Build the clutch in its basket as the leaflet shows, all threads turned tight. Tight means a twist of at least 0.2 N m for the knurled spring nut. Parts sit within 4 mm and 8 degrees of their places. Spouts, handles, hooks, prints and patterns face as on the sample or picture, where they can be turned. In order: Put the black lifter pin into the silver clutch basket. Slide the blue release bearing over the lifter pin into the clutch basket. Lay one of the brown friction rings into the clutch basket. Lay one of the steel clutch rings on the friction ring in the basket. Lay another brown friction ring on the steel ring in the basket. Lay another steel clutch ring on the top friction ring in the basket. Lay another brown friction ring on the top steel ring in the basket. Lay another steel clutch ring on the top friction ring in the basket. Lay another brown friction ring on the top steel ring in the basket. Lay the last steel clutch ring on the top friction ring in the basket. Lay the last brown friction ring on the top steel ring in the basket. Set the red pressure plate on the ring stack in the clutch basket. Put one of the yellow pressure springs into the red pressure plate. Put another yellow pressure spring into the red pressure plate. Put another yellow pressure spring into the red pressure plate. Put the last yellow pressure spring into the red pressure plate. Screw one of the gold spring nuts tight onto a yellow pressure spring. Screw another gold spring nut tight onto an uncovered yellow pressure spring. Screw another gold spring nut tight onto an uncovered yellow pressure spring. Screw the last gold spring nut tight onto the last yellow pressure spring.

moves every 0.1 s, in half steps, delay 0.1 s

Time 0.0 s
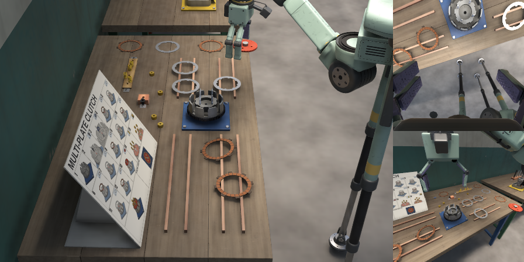C537 R528692604500600500534500594120e566674674

hold
B501499501
B505495504
B509489508
B514483511
B519478515
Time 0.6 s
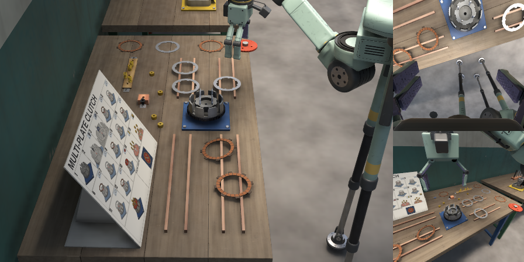C537 R527692605500600500533500594120e564674675

B523473518
B527469522
B531465524
B533463526
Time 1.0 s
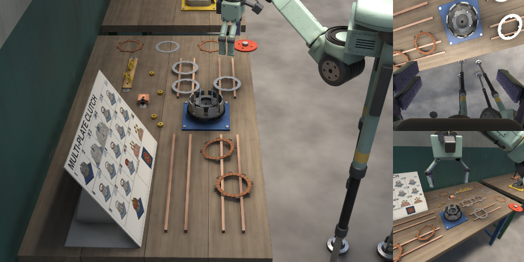C537 R522692611500600500528500596120e555674683

B535461528
B537459530
B538457530
B539457530
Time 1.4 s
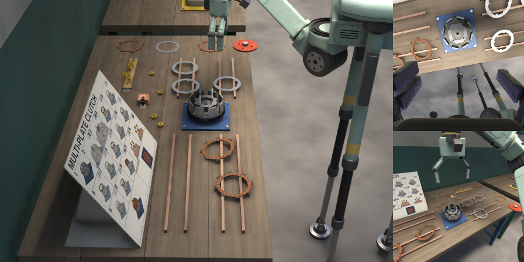C537 R513692619500600500520500598120e540674693

B538458530
B538458530
B536460529
B533463526
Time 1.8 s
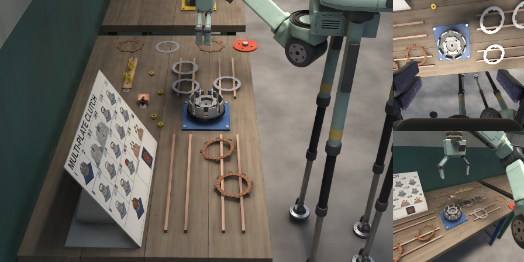C537 R502692627500600500511500599120e523674703

B530466524
B526470521
B522474518
B518479515
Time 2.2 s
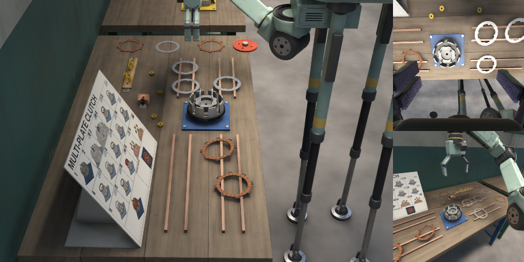C537 R493692633500600500504500600120e508674710

B514484511
B510489508
B505494504
hold
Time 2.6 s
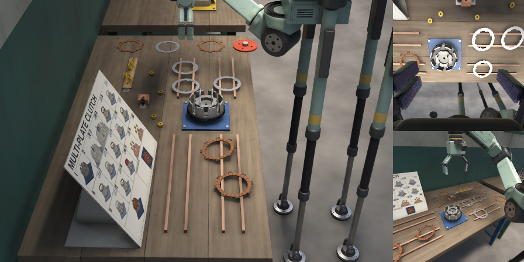C537 R488692635500600500501500600120e501674714

hold
hold
hold
R496510496500500500460
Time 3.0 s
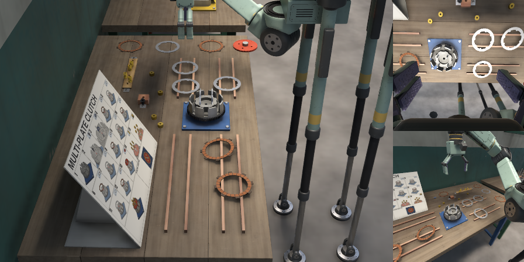C537 R488692635500600500500500600120e500674714

R489524493502500500460
R462548495504498500460
R436568503504498502460
R417586505504500502460
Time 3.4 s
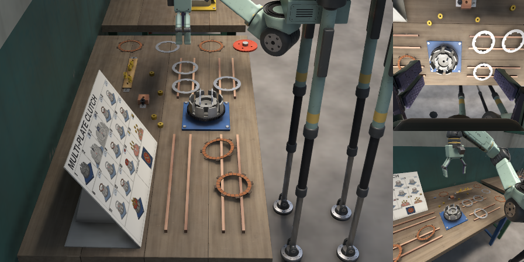C537 R483699634500600502500498600106e497679713

R407600506504500502460
R407608506504500502460e488530505
R411608507504500502460e494518503
R417608505506500504460
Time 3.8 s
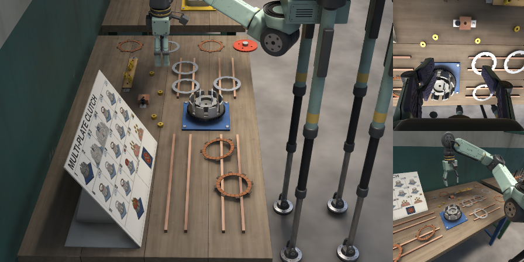C537 R466718635499600504500496600074e494686714

R426614500504500504461
R446612497
R466600499
R484576499500500502500
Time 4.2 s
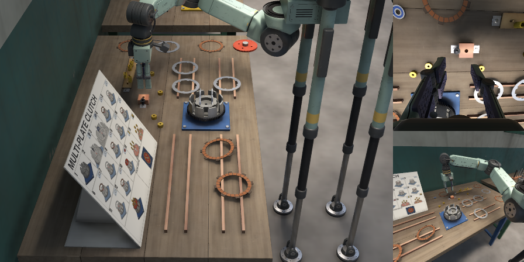C537 R451741635498600507500493600038e490694712

R494548499
R498522500
hold
hold
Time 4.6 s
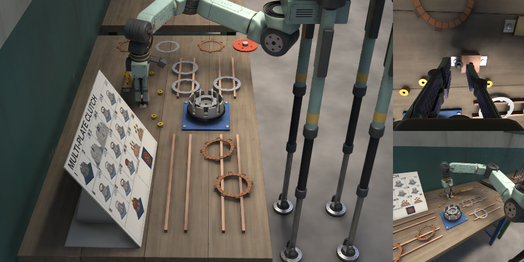C537 R449752635498600508500492600026e488700713

hold
R500500502504502498500
R500502504506502495500
R500514502504502494500
R498524502
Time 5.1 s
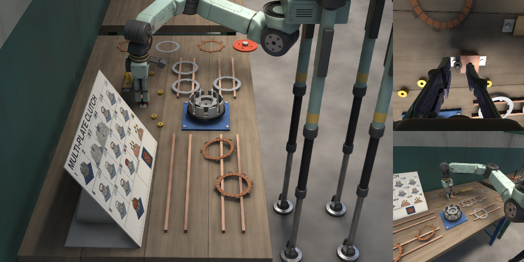C537 R449753636499600510501490600026e488700711

R498520502
R500510500
hold
R500500500
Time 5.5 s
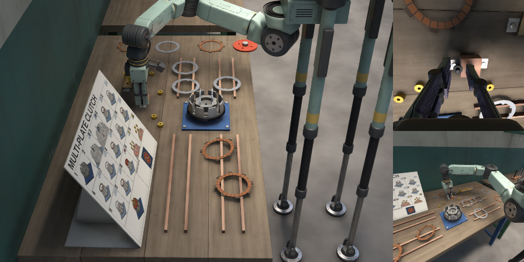C537 R449756636500599510501490599026e487702711

R500498500500500500484
hold
R500500500
hold
